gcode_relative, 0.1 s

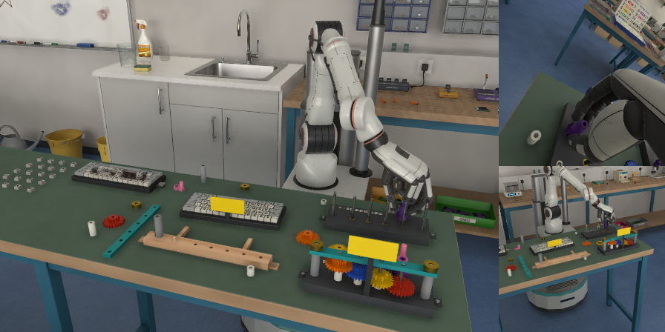R 434 307 914, -2 5 -100, 15 99 4, 22, tips 20 44 177, 34 87 178, 9 88 178, -14 60 80, -32 59 73. Base. Camera 1560 249 1513, -86 -30 -41, -32 95 0

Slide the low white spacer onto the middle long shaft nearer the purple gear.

G91 G1 X0.0 Y0.0 Z0.0 A0.0 B0.0 C0.0 S25.4
M100 (ring) 0.1 -1.0 2.8
M100 (little) 0.3 -0.4 1.8
